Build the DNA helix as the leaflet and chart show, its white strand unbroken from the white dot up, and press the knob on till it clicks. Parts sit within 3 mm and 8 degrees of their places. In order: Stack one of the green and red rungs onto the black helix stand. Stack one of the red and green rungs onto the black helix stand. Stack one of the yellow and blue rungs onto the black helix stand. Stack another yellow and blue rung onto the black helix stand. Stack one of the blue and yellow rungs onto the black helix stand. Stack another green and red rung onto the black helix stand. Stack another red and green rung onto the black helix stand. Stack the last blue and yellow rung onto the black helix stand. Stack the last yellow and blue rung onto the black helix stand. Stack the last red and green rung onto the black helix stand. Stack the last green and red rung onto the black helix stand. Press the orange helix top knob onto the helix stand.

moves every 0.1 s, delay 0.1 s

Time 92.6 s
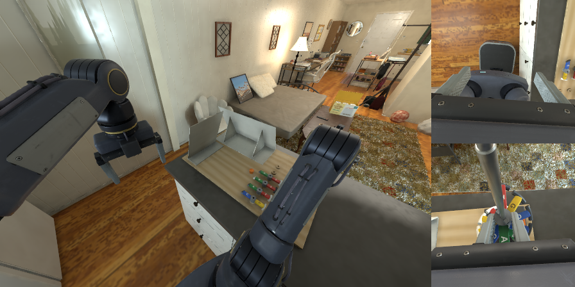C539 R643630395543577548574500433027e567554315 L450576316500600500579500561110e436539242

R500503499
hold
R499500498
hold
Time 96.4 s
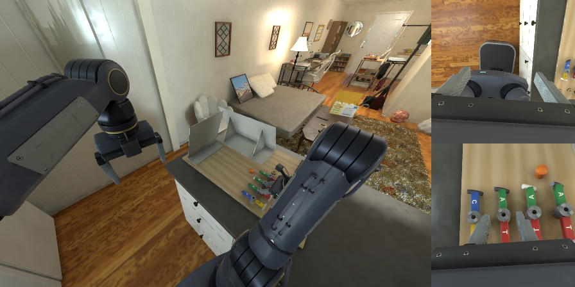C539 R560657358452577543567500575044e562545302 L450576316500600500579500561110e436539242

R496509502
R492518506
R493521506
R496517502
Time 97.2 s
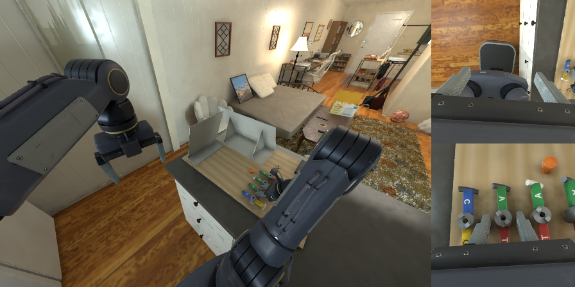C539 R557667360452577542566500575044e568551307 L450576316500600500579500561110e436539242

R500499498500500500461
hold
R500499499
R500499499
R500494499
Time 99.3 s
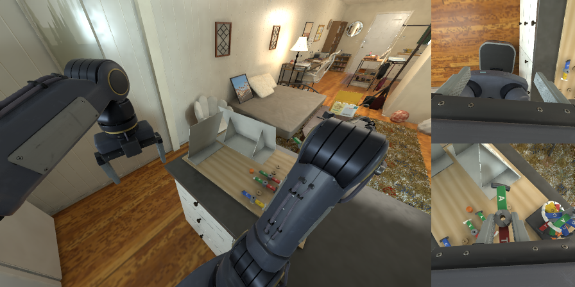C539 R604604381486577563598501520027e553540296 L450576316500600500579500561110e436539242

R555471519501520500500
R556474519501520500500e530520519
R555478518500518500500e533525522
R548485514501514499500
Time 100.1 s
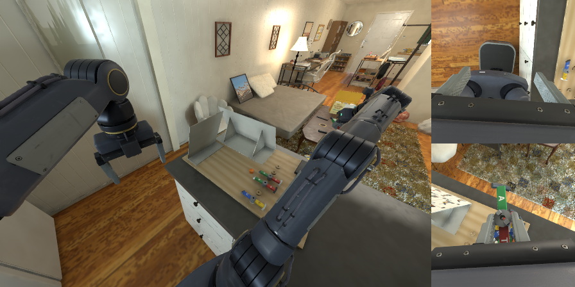C539 R643589396515577562597500476027e573556311 L450576316500600500579500561110e436539242

R499501498500500500500
hold
hold
hold
R500500499
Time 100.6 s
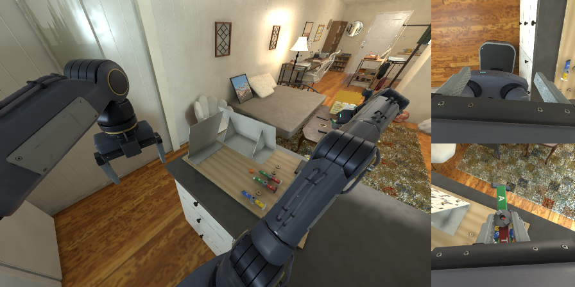C539 R643590396516577562597500475027e573556311 L450576316500600500579500561110e436539242

R500502499
R500503499
R500504498
R499505498
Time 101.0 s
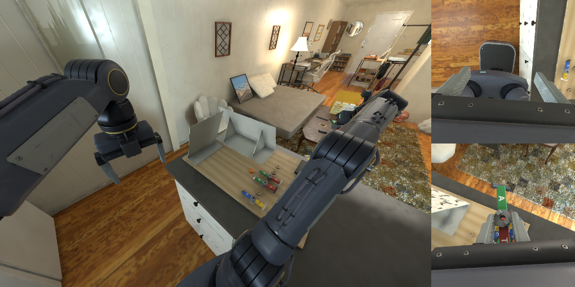C539 R644591396516577562597500475027e573556311 L450576316500600500579500561110e436539242

R499505498
R499504498
R500504498
R500504498
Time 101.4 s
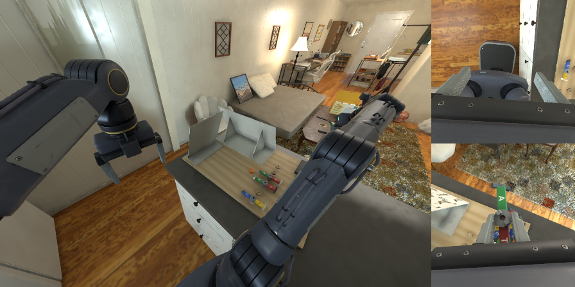C539 R643594396516577562597500475027e572556311 L450576316500600500579500561110e436539242

R500505498
R499505498
R499503499
hold
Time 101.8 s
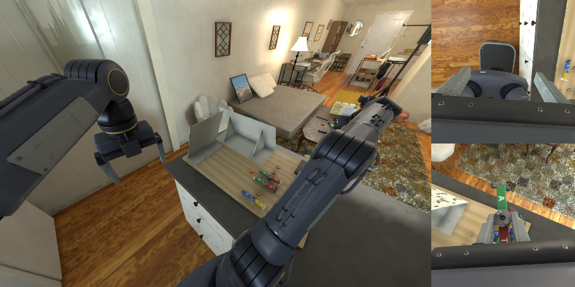C539 R643596396516577562597500475027e572555311 L450576316500600500579500561110e436539242

hold
R500510498500497500500
R500523498500495500500
R500534499500493500500
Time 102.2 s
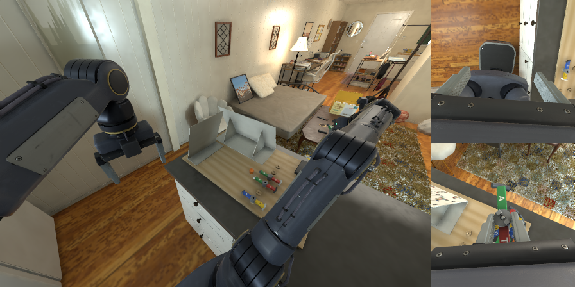C539 R643600396514577563598500478027e573556311 L450576316500600500579500561110e436539242

R499539499500492500500
R499538499500493500500
R499534499500495500500
R499525499500497500500
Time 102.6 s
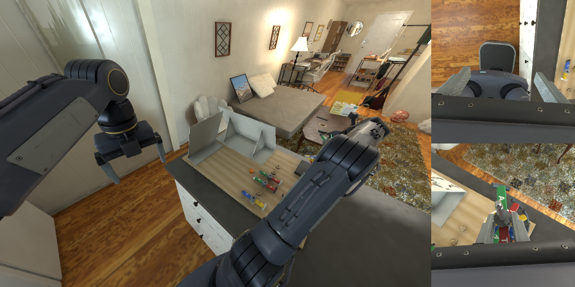C539 R643616396507577564599500488027e577559311 L450576316500600500579500561110e436539242

R499518498
R499511498
R500507499
R500505499
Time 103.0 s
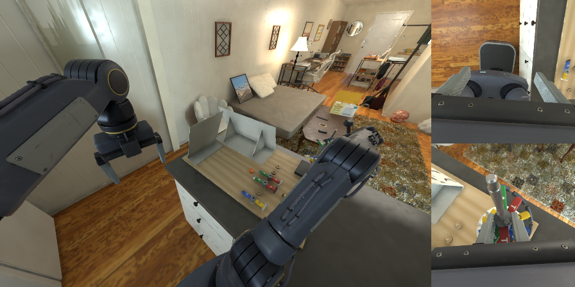C539 R643623396506577564599500490027e578561312 L450576316500600500579500561110e436539242

R499504499
hold
hold
R500500499500500500517
hold
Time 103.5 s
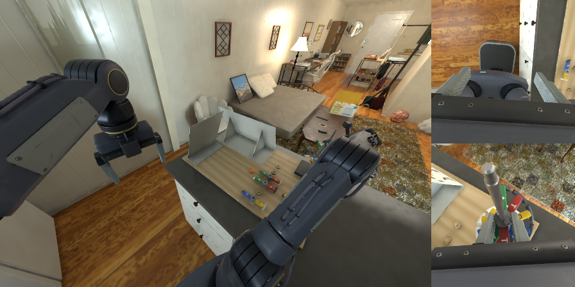C539 R643625396506577564599500490027e579561312 L450576316500600500579500561110e436539242

hold
hold
R499497497
R498493490
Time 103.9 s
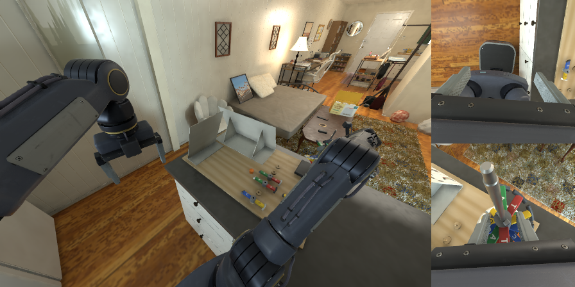C539 R643625396506577564599500490044e579562312 L450576316500600500579500561110e436539242

R498487482500499500500
R496480471500495500500
R492478462500490500500
R485483454500486500500
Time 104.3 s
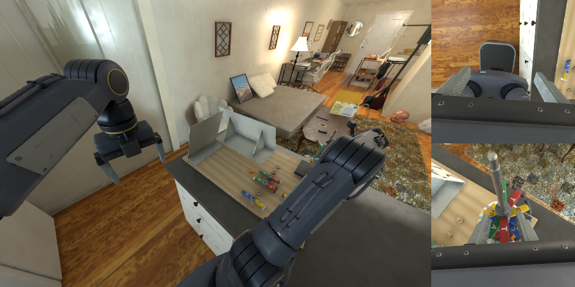C539 R642621389505577564600500493044e577557308 L450576316500600500579500561110e436539242

R478492450500484500500
R470506452500484501500
R465519457500485501500
R462530465500487501500
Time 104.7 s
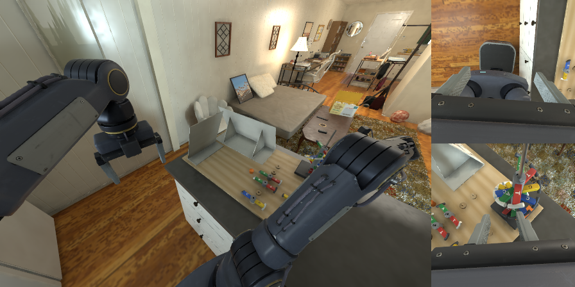C539 R634618370491577563599500514044e571550300 L450576316500600500579500561110e436539242

R462535470500489500500e489494500
R462538474500490500500e491497503
R462540476500490500500e496499502
R463540475500491500500e502500500
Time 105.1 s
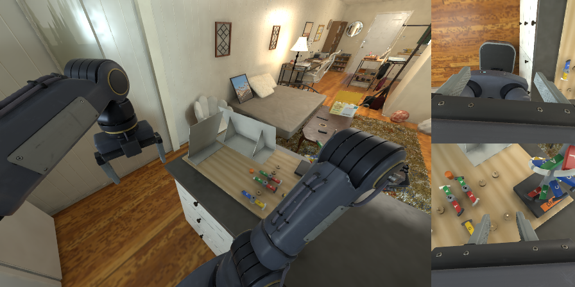C539 R618632356480576561595500531044e566546298 L450576316500600500579500561110e436539242

R465540473499491500500
R472535475499492501500
R480528479500493501500
R487521485500495500500
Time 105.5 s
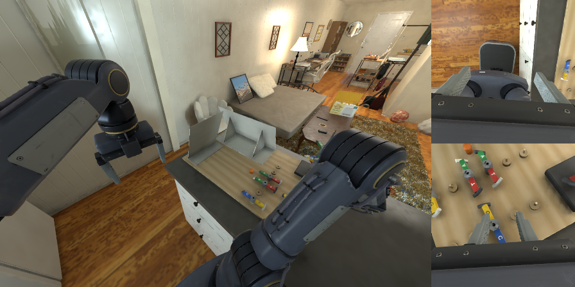C539 R604649346472577558590500543044e568547299 L450576316500600500579500561110e436539242

R492514490500497500500
R496506495
hold
R500499499
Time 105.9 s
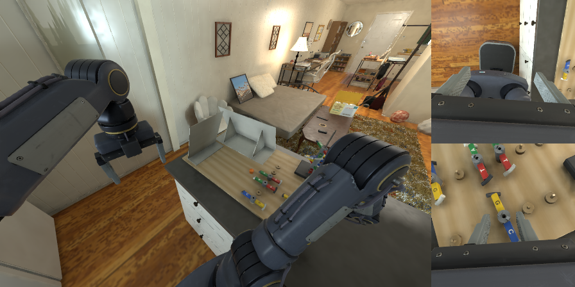C539 R600656342469576557588500547044e571549299 L450576316500600500579500561110e436539242

hold
R499501500
R497509504499499499500
R496517508
R496520507
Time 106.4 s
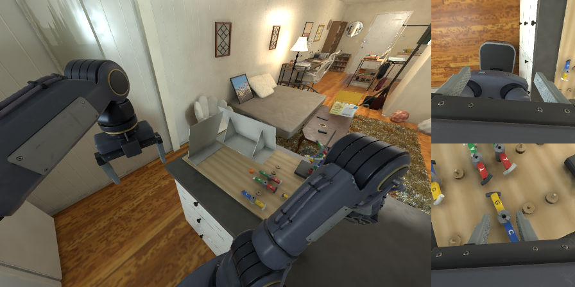C539 R600657343469577556588500548044e572550299 L450576316500600500579500561110e436539242

R498517503
R499511500
R499506499500500500460
R499503499500500500460
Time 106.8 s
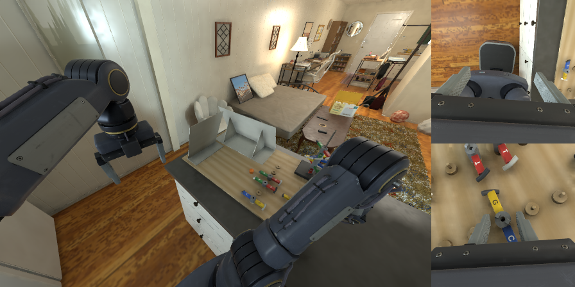C539 R599665345469577556588500548044e576554301 L450576316500600500579500561110e436539242

R499501499500500500460
hold
R500499499500500500466
hold
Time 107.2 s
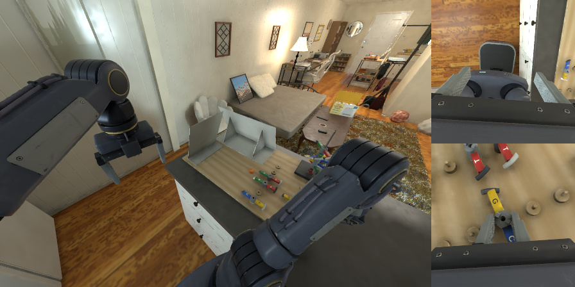C539 R599666345469577556588500548027e577554301 L450576316500600500579500561110e436539242

R500498499
R499493499
R499486499
R499475500
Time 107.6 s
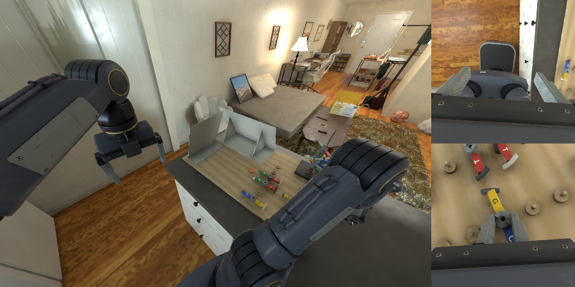C539 R599665345469577556588500548026e576554301 L450576316500600500579500561110e436539242

R500464501501501500500
R502452507501503500500
R504444514500505500500
R506441520500508500500
